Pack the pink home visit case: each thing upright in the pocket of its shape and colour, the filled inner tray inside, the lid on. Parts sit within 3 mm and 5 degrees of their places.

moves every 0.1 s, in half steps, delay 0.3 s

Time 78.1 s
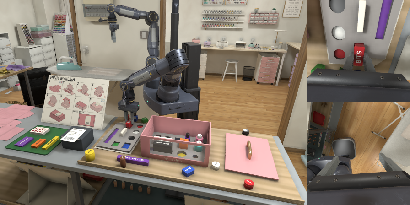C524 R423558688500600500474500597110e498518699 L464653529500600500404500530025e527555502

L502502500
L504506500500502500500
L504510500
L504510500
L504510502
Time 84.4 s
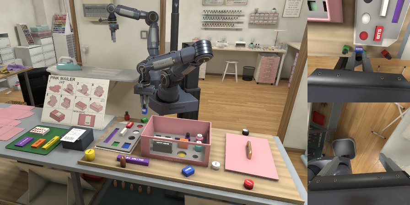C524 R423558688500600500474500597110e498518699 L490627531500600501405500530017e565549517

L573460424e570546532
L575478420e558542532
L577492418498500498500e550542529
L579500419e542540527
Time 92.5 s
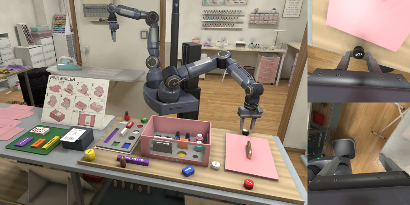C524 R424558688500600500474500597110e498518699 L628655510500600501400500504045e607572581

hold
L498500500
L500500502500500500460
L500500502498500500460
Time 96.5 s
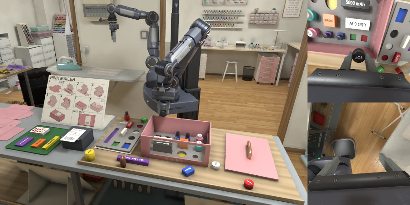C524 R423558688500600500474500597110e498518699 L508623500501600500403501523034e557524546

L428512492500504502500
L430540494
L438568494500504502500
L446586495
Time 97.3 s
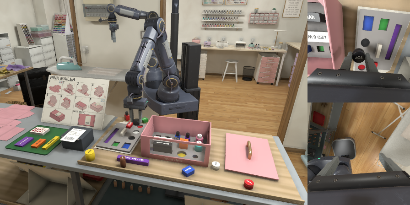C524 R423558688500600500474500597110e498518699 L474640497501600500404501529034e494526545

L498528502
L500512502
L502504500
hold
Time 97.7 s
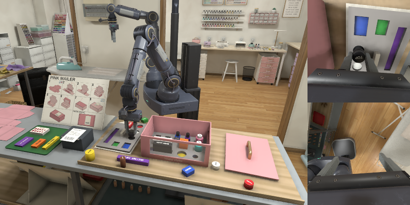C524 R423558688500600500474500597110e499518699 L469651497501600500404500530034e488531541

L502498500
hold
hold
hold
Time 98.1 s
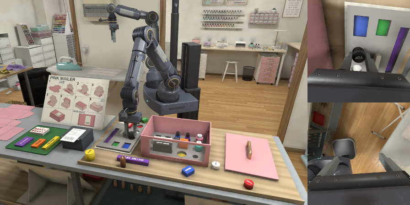C524 R423558688500600500474500597110e499518699 L469653497500600500404500530034e487532540

L504496502
hold
L504498500
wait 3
L502504500
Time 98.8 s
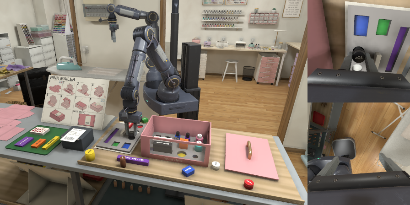C524 R423558688500600500474500597110e498518699 L469653497500600500404500530034e487532540

L502508500
L500510500
L500510500
L502510500
L504508500
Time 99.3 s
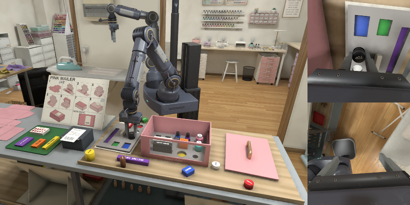C524 R423558688500600500474500597110e498518699 L470654497500600500404500530034e487532540

L502506502
L502504502500500500510
L502502500500500500509
hold
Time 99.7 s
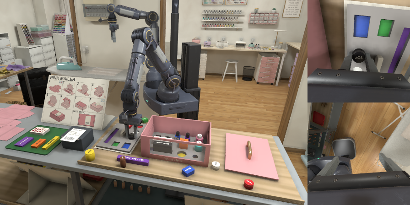C524 R423558688500600500474500597110e498518699 L469656497500600500404500530034e486534539

hold
hold
hold
hold
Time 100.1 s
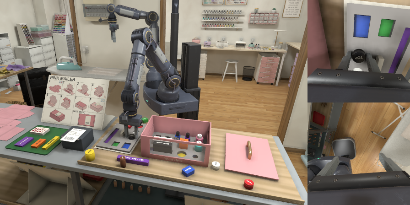C524 R423558688500600500474500597110e498518699 L469657497500600500404500530043e485534538

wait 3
L500480500
L498458498
L485448487498500502500
L466448470496500502510
L441464450492498502500
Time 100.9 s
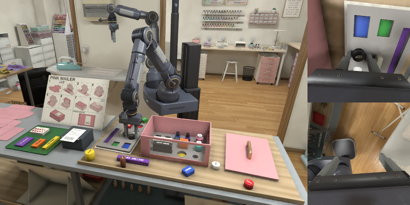C524 R423558688500600500474500597110e498518699 L469654496500600500404500530043e486533539

L424480435490498501500
L420490431490498503500
L418490429490498503500
L416490427490498503500
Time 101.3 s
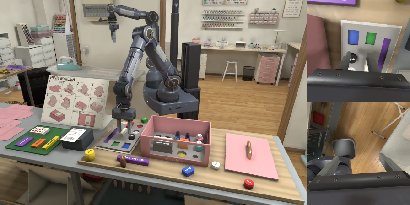C524 R423558688500600500474500597110e498518699 L457645486499600495404501529052e483534541

L418490429490498503500
L418490431490498505500
L424492435490498505500
L443504449492498504500
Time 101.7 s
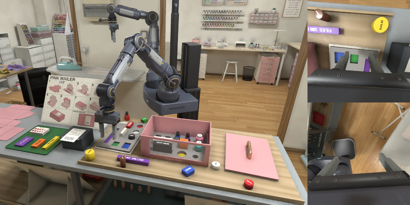C524 R423558688500600500474500597110e499518699 L439643470498599488404501527053e474545537

L458516463
L477520481496500502500
L492518492
L500510498
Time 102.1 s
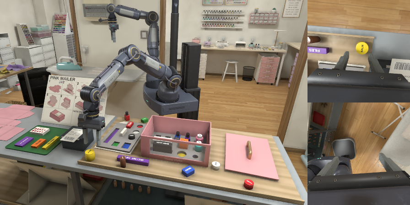C524 R423558688500600500474500597110e499518699 L426644459496598483403501526053e467558530

hold
hold
hold
L502508502
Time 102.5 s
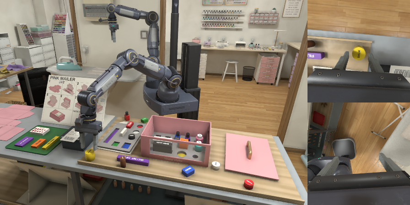C524 R423558688500600500474500597110e499518699 L424647458495598481403500526053e467560530

L502518502
L502528502e488518499
L502530502
L502524502
L502514500
L500506500
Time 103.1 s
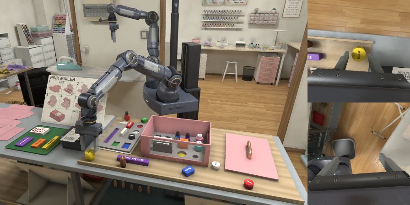C524 R423558688500600500474500597110e499518699 L424651458495598481403500526053e465562530

hold
hold
L502498502500500500460
L502498502500500500460
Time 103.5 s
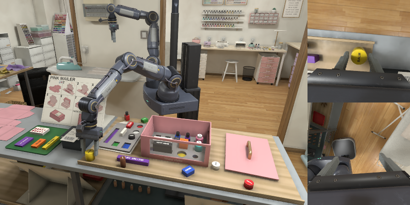C524 R423558688500600500474500597110e499517699 L424655458495598481403500526053e465564529

L502498500500500500460
L502498500
L502498502500500500460
L502498502500500500490
L502498500500500500490
L502498500500500500490
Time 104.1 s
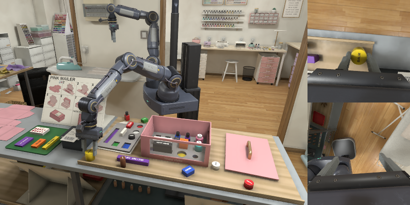C524 R423558688500600500474500597110e499517699 L424655458496598481403501526041e464564529

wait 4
L504480502
L512460501
L532444502
L556440501
L578440501
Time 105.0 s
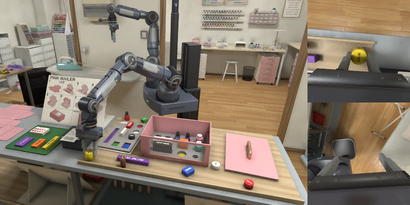C524 R423558688500600500474500597110e499517699 L425652458496598481403501526041e466561530

L588442501
L598442500
L596444502
L596444502
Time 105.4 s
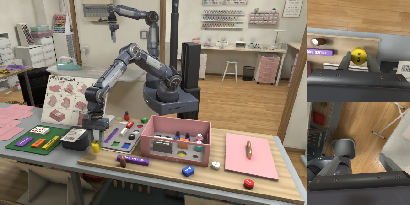C524 R423558688500600500474500597110e499517699 L435642458495598481403500526041e472551531

L596446502e557452515
L600446500e559456516
L598450502
L604466500
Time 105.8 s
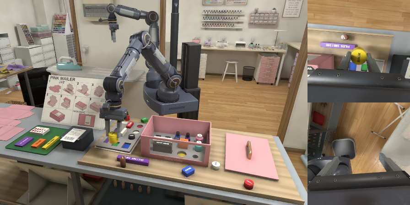C524 R423558688500600500474500597110e499517699 L455630458495598481403500526041e485537534

L610484501
L610494501
L612496501
L610498501
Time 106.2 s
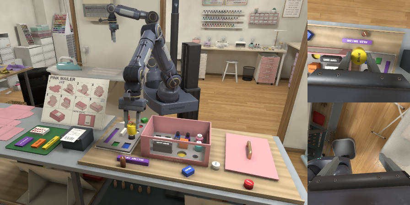C524 R423558688500600500474500597110e498518699 L480620458495598481403500526041e502526537

L610498503
L612498503
L606504500
L592530499
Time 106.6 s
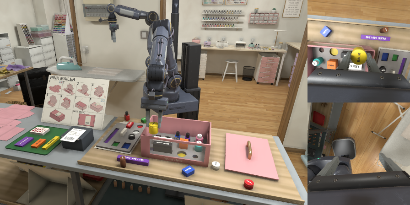C524 R423558688500600500474500597110e498518699 L504619458495598482403500526041e515523537

L574558500
L550582501500500500500
L530590502
L516582503
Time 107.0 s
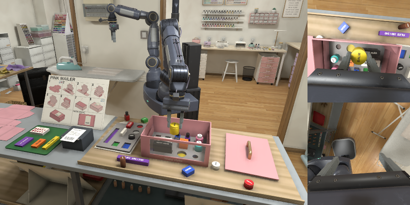C524 R423558688500600500474500597110e498518699 L523622459495598481403500526041e519523536

L508564502
L504542502e488522473
L502526502
hold
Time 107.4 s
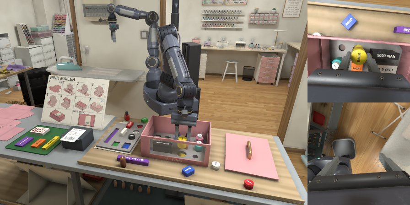C524 R423558688500600500474500597110e498518699 L531641459495598482403500526041e516531525

hold
L502498502
hold
hold
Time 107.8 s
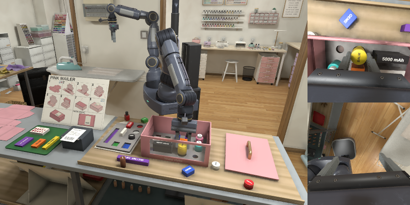C524 R423558688500600500474500597110e498518699 L531647459495598482403500526041e514534521

L500502500
L498506500
L498510500
L500510502
L502510502
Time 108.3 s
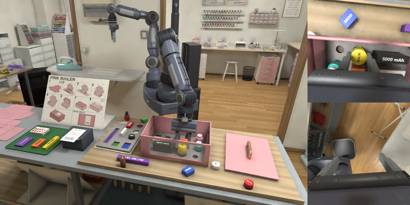C524 R423558688500600500474500597110e498518699 L531648459495598482403500526041e514534520

L502510502
L502510502
L502508502
L502506502
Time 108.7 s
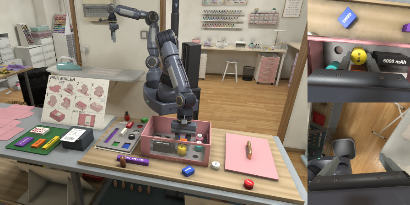C524 R423558688500600500474500597110e498518699 L531650459495598482403500526041e514535519

L500506502500500500510
L500502500500500500509
hold
hold
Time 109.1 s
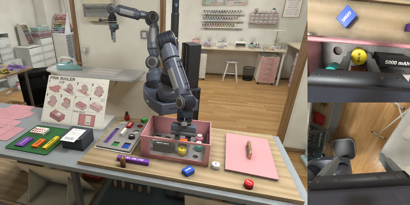C524 R423558688500600500474500597110e498518699 L531652459495598482403500526041e514537518

hold
hold
L502480502
L502456502
L500432502
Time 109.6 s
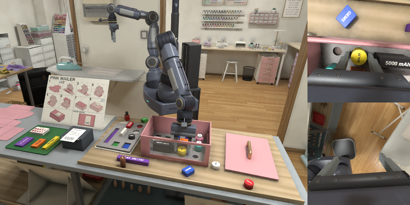C524 R423558688500600500474500597110e498518699 L531653458495598482403500526050e514537517

L500418498502502500500
L503408486504512498500
L506412474508520496494
L506430464512528495500
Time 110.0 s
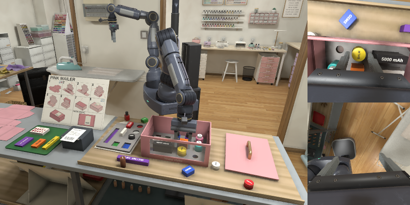C524 R423558688500600500474500597110e498518699 L531645458495598482403500526050e514533522

L506456458514532495500
L507480456514534493500
L507492454514534493500
L507502454515536491500
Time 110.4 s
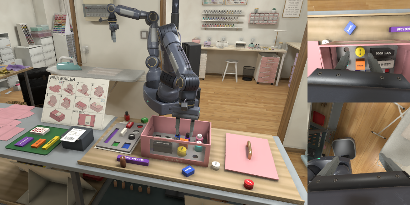C524 R423558688500600500474500597110e498518699 L532626453496599488408501539044e516530526

L509512456513534491500
L509534456511534491500
L508556458509532490500
L508578468507524490500
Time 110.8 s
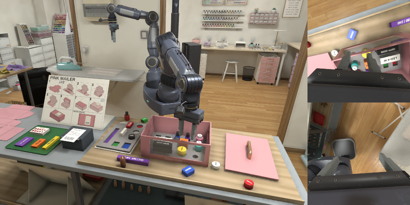C524 R423558688500600500474500597110e498518699 L533624443500600500421500562044e514540515

L505588480502516494500
L503580488500510496500e489552475
L502564494500506498500e489542481
L502544498
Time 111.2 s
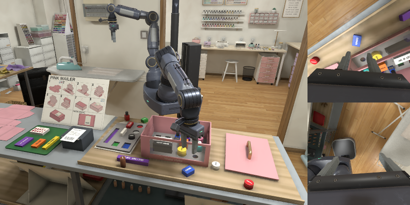C524 R423558687500600500474500597110e498518699 L535636434508599507437499578044e513555503

L502526500
L502510502
hold
hold
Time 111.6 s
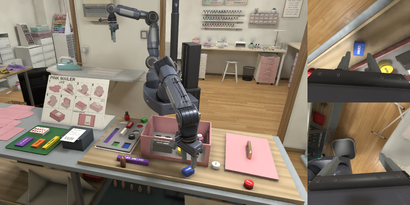C524 R423558687500600500474500597110e498518699 L535650432510599508442500581044e512564499

L500498502
hold
hold
hold
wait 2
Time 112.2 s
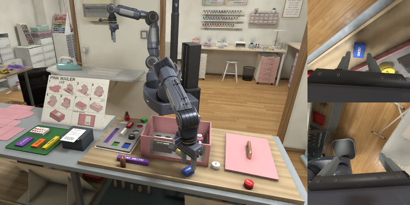C524 R423558687500600500474500597110e498518699 L535652432510599507441500581044e512565499

L500504504500504500500
L500512504500506500500
L500520504
L502522502500502500500
L502518502
L502510500
hold
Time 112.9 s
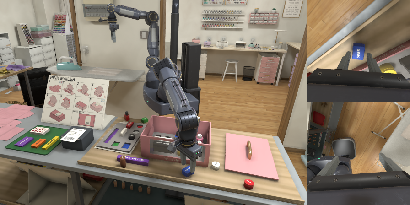C524 R423558688500600500474500597110e498518699 L534656433510599507444500583044e512566498

hold
L500498504500500500460
L500498504500500500460
L502498502498500500460
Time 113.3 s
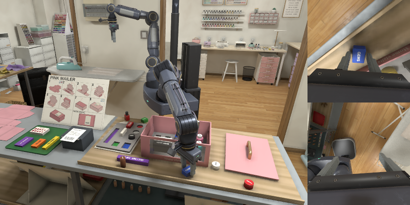C524 R423558687500600500474500597110e498518699 L535658432510599507444500583044e512567497

hold
L500498502500500500466
hold
L502498502
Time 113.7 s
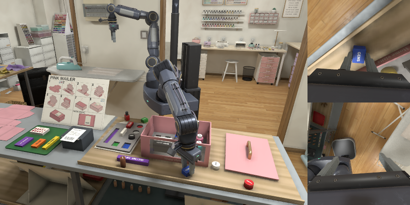C524 R423558687500600500474500597110e498518699 L535658432510599507444500583033e512567498

hold
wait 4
L500478502
L500456504
L498432506500498500500
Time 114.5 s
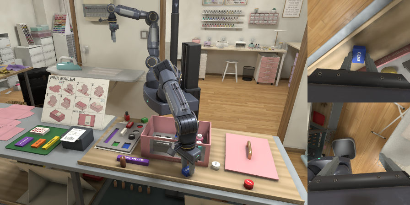C524 R423558687500600500474500597110e498518699 L535658432510599507444500583033e512567498

L494416508
L489400509500496500500
L483394515500494500500
L471400524500492500500
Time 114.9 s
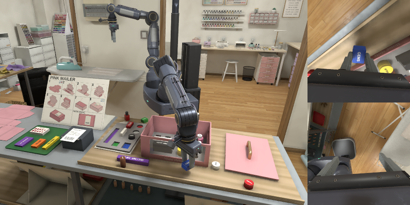C524 R423558687500600500474500597110e498518699 L534648433510599507443500582033e512562500

L456420535500488500500
L435450548502482500500e467456544
L420482559502478500500
L410496563500474500500
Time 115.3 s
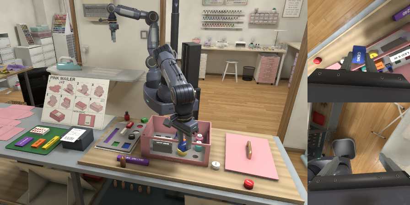C524 R423558688500600500474500597110e498518699 L527625438510599507438501579033e510548509

L408498565500474500500
L412498565500476500500
L410498565500474502500
L410498565502474502500
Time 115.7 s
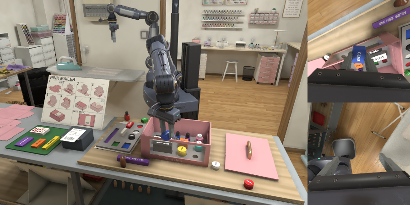C524 R423558688500600500474500597110e498518699 L508623450509599509425501566033e502539519

L410500563502476500500
L412504561500476500500e468488538
L414516561500476500500e464494536
L429544552500480500500e461508520
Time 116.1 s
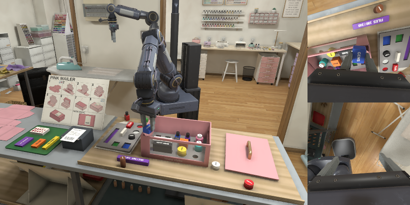C524 R423558688500600500474500597110e498518699 L490623462506599510415500553033e498535527

L443572541502484502500e458522505
L452586533500486502500
L460586530500488500500
L473574522500492500500
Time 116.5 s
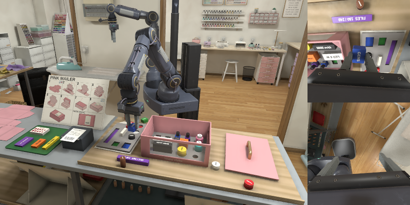C524 R423558688500600500474500597110e498518699 L473630474505599511407501538033e490534534

L483558513500494502500
L494540508
L500524504
L500510502
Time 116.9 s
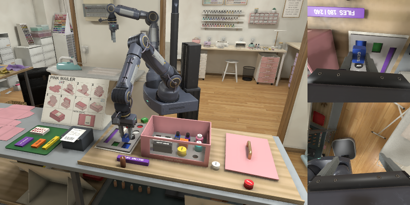C524 R423558688500600500474500597110e499518699 L464649479504599512405500530033e480542532

hold
hold
L502498500
hold
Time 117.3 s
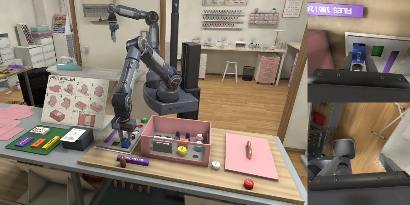C524 R423558688500600500474500597110e499518699 L464652480503599512404500530033e479544531

hold
hold
L502498500
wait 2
L502500500
L502504500
L502508500
L500510500
L500510500
L502510500
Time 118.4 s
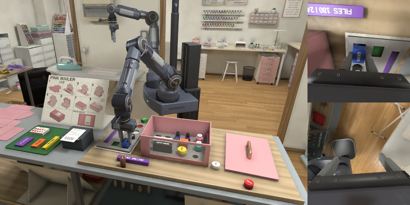C524 R423558688500600500474500597110e499518699 L464653480504599512405500530033e479545530

L504508500
L502508500
L502506502500500500510
L502504502500500500508
